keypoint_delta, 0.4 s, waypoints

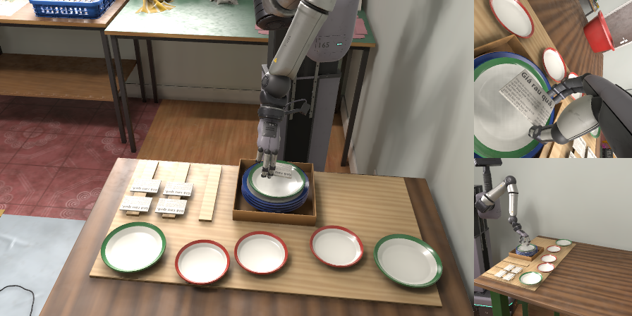R 80 694 839, -12 99 1, -10 0 -100, 47, tips 13 9 105, 20 69 105, 5 69 105, -8 34 52. Base. Camera 796, 0 62 78, 100 -1 0

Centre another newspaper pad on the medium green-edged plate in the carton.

R501536499496500487499500516t501502500i500499500m500498500r500500500 B500500500
